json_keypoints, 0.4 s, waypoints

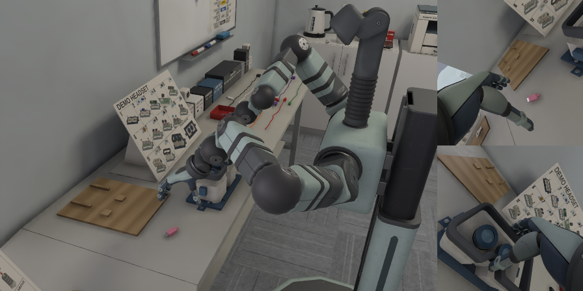R 454 42 113, -1 0 -100, 100 1 -1, 74, tips 12 -5 105, 18 81 106, 4 82 105, -11 82 102. L 445 292 128, 0 0 -100, -100 -1 0, 81, tips 13 11 103, 17 -89 104, 3 -90 105, -11 -90 102. Base. Camera 46 1076 752, 31 -83 -47, -93 -37 3
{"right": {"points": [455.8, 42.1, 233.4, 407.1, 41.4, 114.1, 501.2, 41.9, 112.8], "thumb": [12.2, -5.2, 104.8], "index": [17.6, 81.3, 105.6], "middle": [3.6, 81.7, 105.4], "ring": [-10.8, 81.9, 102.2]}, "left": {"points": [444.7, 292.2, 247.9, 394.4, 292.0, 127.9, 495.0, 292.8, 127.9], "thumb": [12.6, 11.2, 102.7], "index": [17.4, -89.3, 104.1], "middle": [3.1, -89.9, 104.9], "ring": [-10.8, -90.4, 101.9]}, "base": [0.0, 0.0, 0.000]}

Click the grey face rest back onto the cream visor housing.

{"right": {"points": [456.2, 42.9, 221.2, 415.0, 42.6, 101.7, 494.3, 43.1, 100.7], "thumb": [12.0, 23.4, 106.6], "index": [16.8, 63.5, 106.6], "middle": [3.3, 72.7, 105.2], "ring": [-10.8, 76.9, 103.2]}, "left": {"points": [444.9, 293.6, 247.8, 394.6, 293.7, 127.8, 495.2, 294.6, 127.8], "thumb": [12.5, 11.0, 102.7], "index": [17.4, -89.5, 104.4], "middle": [3.2, -90.6, 104.8], "ring": [-10.7, -90.7, 101.9]}, "base": [0.0, -0.1, 0.000]}
